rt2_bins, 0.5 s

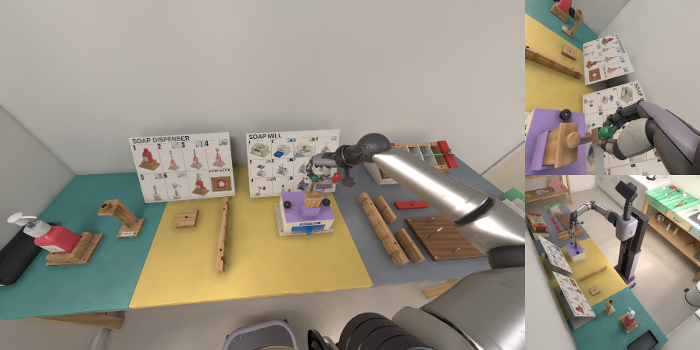R 483 -270 262, 8 0 -100, 79 61 6, 12, tips 11 27 104, 20 52 105, 5 52 105, -9 36 47. Base. Head -12 46. Camera 126 -17 684, 68 -14 -72, -20 -98 0

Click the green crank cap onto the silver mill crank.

0 128 128 127 127 130 128 255 128 128 128 128 128 128 128 128 128 128 128 128 128 128 128 128 128
